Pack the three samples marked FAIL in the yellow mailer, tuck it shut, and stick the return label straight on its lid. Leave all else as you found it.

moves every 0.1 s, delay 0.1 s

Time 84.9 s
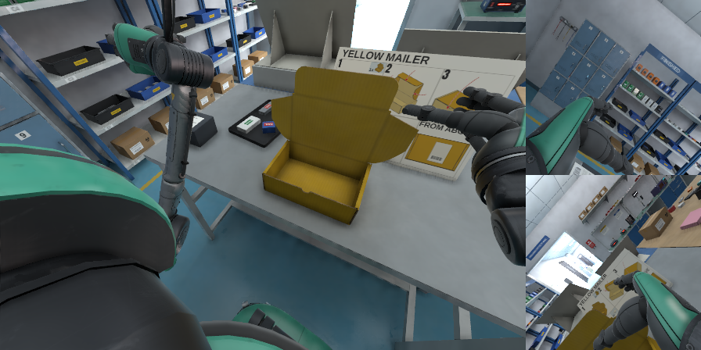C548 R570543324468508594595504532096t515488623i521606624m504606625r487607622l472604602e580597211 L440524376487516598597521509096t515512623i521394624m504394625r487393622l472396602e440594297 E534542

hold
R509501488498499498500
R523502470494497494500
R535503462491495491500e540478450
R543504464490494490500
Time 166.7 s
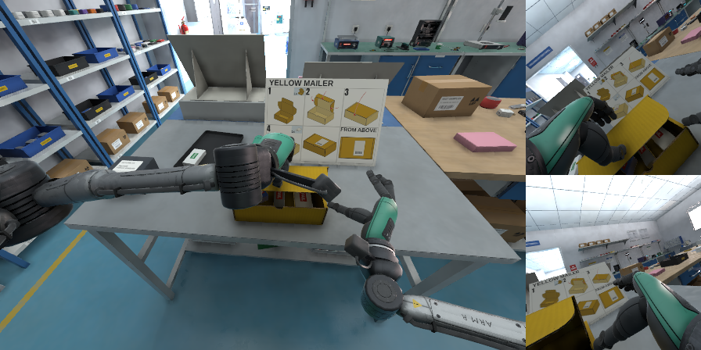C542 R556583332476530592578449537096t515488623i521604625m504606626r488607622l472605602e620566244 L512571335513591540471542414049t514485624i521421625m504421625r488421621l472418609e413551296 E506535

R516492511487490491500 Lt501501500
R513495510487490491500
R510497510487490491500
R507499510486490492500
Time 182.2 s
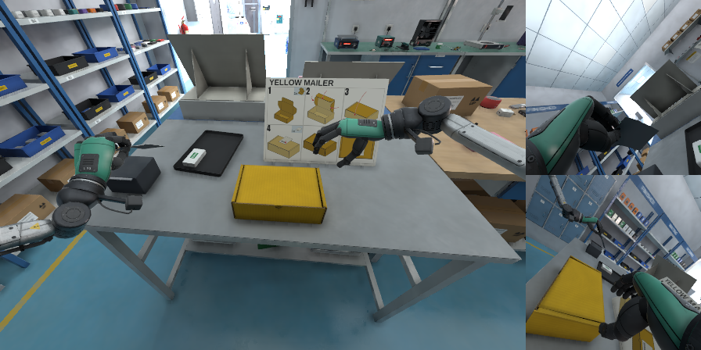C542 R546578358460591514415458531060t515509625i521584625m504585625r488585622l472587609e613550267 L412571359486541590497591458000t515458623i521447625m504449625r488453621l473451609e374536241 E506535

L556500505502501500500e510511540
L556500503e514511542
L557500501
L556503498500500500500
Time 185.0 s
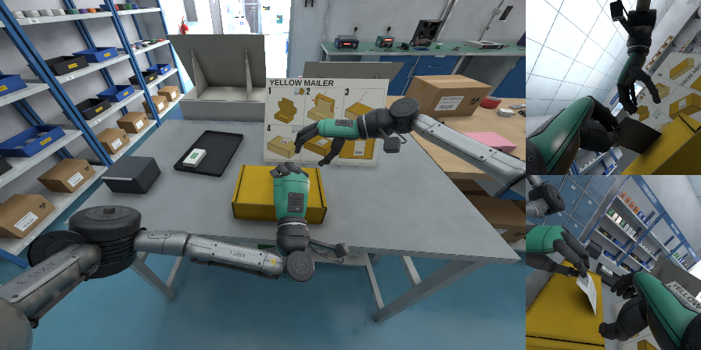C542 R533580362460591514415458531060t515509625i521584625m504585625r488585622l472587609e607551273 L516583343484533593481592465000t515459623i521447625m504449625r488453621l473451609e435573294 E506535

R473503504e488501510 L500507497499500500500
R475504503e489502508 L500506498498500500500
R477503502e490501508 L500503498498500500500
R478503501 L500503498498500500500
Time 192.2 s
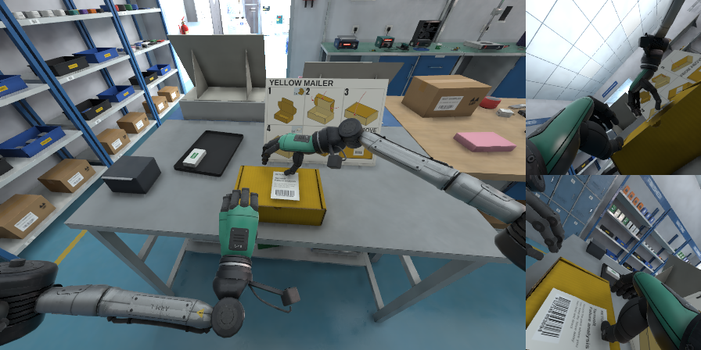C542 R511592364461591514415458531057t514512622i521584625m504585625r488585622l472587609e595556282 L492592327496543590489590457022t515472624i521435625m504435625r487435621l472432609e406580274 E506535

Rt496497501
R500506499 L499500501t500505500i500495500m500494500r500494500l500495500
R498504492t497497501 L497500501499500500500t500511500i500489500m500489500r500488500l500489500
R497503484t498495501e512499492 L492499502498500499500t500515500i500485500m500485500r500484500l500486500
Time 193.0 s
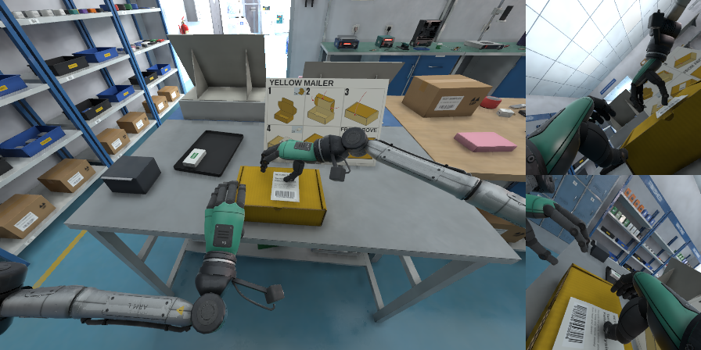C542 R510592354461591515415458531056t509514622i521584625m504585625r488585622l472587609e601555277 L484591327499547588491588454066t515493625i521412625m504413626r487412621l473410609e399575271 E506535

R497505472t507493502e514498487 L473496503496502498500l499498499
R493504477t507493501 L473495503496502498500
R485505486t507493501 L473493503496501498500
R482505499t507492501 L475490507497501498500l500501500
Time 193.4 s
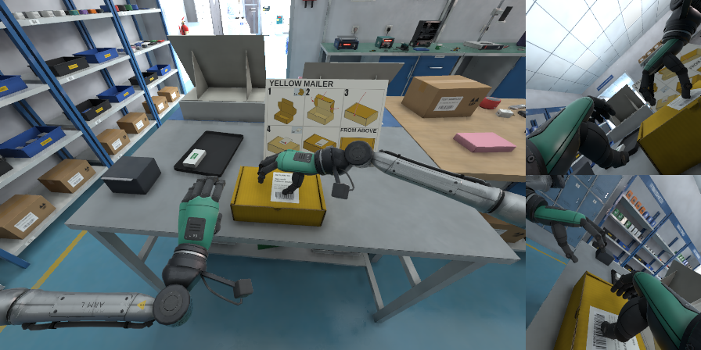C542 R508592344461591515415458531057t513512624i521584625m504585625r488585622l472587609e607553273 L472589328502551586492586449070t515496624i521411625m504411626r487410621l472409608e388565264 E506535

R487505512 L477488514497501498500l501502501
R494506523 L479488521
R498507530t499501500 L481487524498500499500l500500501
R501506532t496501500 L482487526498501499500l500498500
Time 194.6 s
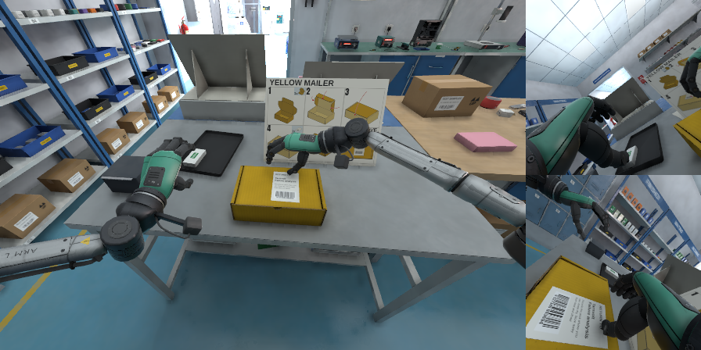C542 R515591363460591514415458532054t511515624i521584625m504585625r488585622l472587609e597556280 L454576346506557582495582443070t515496624i521411625m504411626r487410621l473409608e377544253 E506535

R502505467t501489500e523498481 Ll500499500
R498505466t504488500e521496482
R497505465t506488500e519497482
R497501469t508489500e516497484
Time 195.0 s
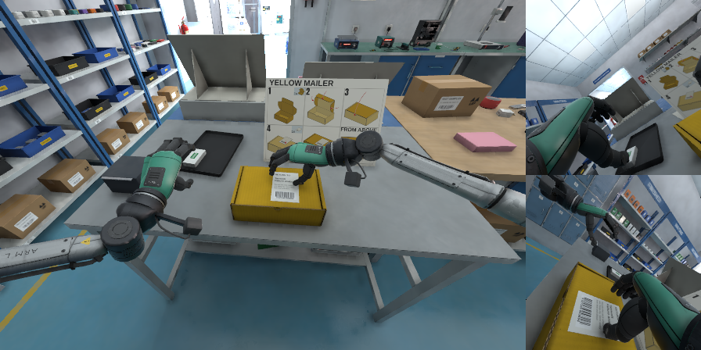C542 R516591350461591515415458531058t507511623i521584625m504585625r488585622l472587609e607555273 L454577346506557582495582443070t515496624i521411625m504411626r487410621l473410609e377545254 E506535

R499490479t509490501e511493490 L500500501
R506479488t508493500e510490492
R520474493t502503500e514489487
R534478493t499507500e517491480
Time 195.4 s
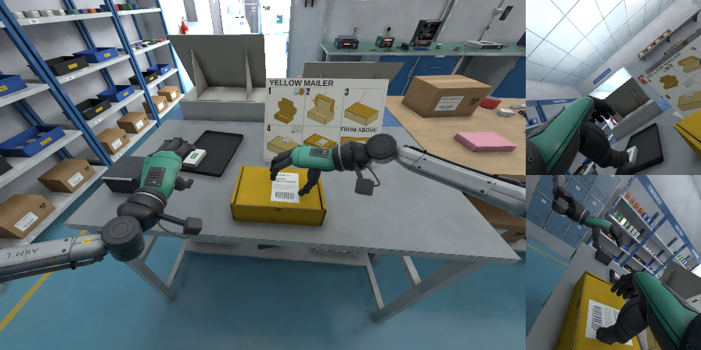C542 R518586342460591515415458531068t517502624i521584625m504585625r488585622l472587609e612552267 L454577346506557582495582443070t515496624i521411625m504411626r487410621l473410609e378545253 E506535

R545484491e519493474
R551489490t498504500e519494470
R553491490e517494471
R553490491e515492472
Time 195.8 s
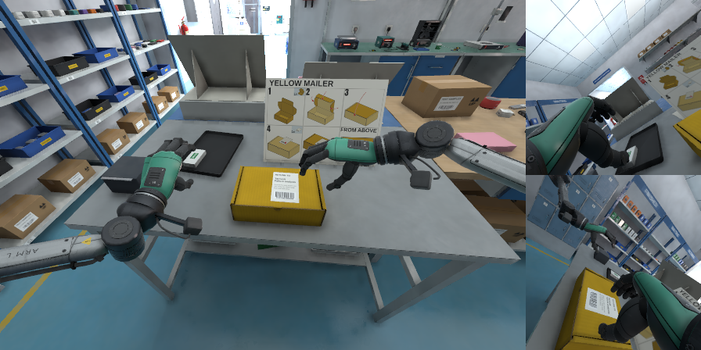C542 R537579338460591515415457531061t515508624i521584625m504585625r488585622l472587609e620549257 L454577347506557582495582443070t515496624i521411625m504411626r487410621l473410609e377545254 E506535

R552491491e513491473
R553491491
R553490490
R543492492
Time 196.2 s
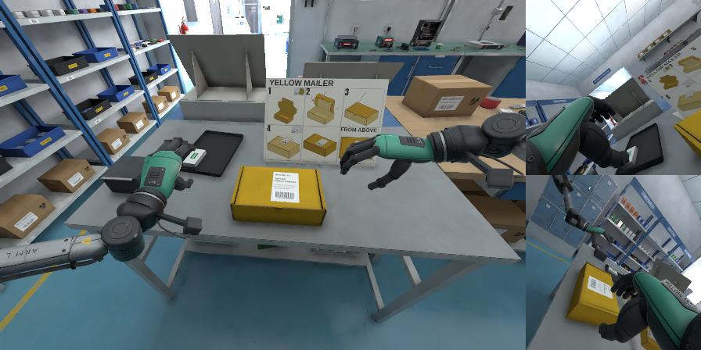C542 R560575334460590515415457531060t515509624i521584625m504585625r488585622l472587609e626545245 L454577347506557582495582443070t515496624i521411625m504411626r487410621l473410609e377545254 E506535

R522496496
R506499500
hold
hold
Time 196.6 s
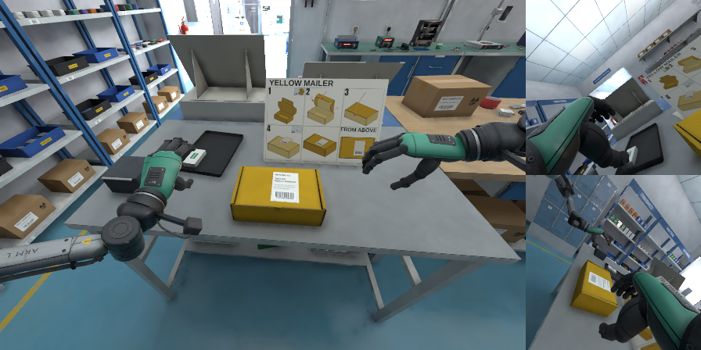C542 R568573333460591515415457531060t515509624i521584625m504585625r488585622l472587609e628543240 L454577347506557582495582443070t515496624i521411625m504411626r487410621l473410609e377545254 E506535

hold
hold
L500499498
L500499498
hold
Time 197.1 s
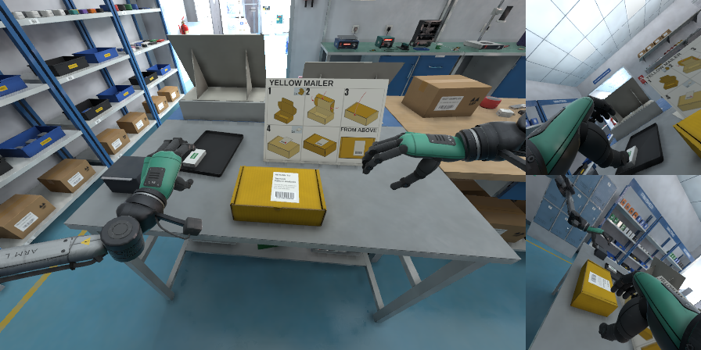C542 R568573333460591514415458531060t515509624i521584625m504585625r488585622l472587609e628543240 L454577346506557582495582443070t515496624i521411625m504411626r487410621l473410609e377545253 E506535

hold
hold
hold
hold
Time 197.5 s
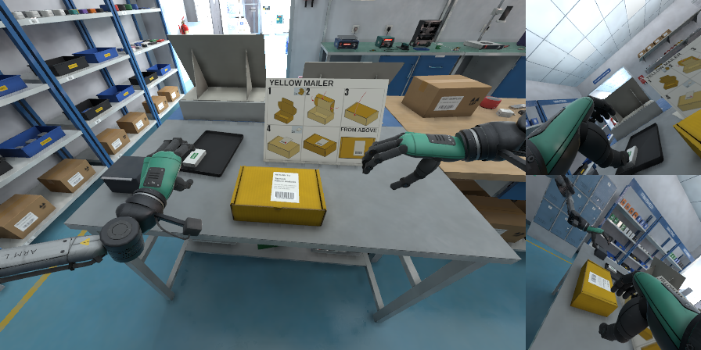C542 R568573333460591514415458531060t515509624i521584625m504585625r488585622l472587609e628543240 L454576346506557582495582443070t515496624i521411625m504411626r487410621l473410609e377544253 E506535

hold
hold
hold
hold
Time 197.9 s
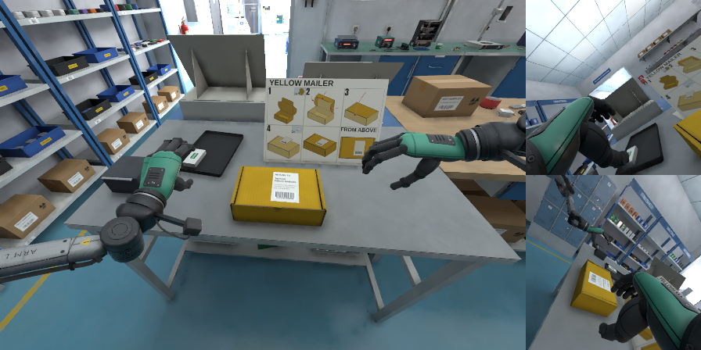C542 R568573333460591514415458531060t515509624i521584625m504585625r488585622l472587609e628543240 L454577346506557582495582443070t515496624i521411625m504411626r487410621l473410609e377545253 E506535

done
